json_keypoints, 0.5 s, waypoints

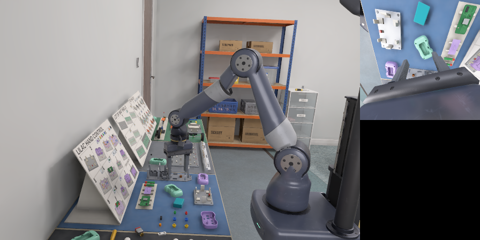R 455 -177 95, -2 0 -100, 91 41 -1, 64. Base. Camera 454 931 582, 0 -97 -24, -100 -1 4
{"arm": {"points": [457.3, -176.8, 214.5, 417.3, -193.7, 95.1, 493.6, -159.4, 94.0]}, "base": [0.0, 0.0, 0.000]}

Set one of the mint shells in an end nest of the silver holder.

{"arm": {"points": [472.1, -167.4, 182.6, 436.7, -190.4, 62.8, 505.8, -143.2, 62.5]}}
